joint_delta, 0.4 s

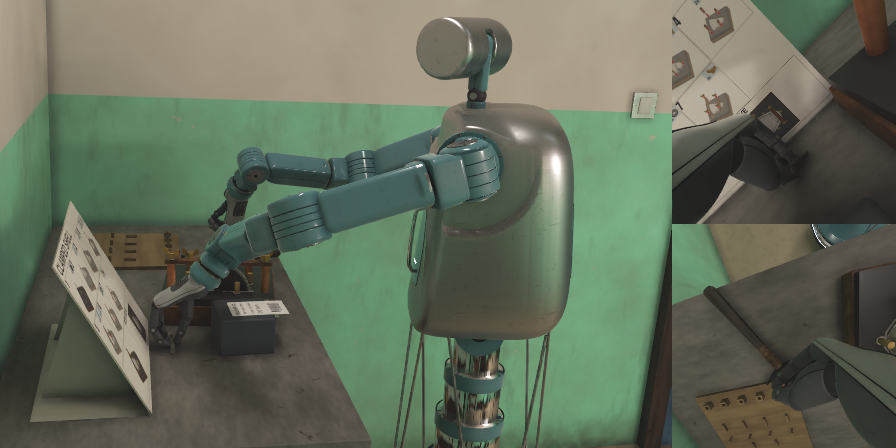R joints 64 22 -55 69 23 -84 -107, 665 -290 977, 76 -57 -32, -21 24 -95, 0, tips 15 44 124, 21 54 125, 4 51 125. L joints 78 27 -103 76 38 -63 93, 597 195 856, 0 1 -100, -93 -38 0, 4, tips 16 -38 124, 23 -57 127, 3 -57 126. Torso joints 355. Base. Camera 41 1708 1535, 15 -95 -26, -98 -17 6

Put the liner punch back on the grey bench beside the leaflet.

R500500500499500500500500t501503499i500498499m500499499 L500500500499500500499507t500504500i500496499m500496500
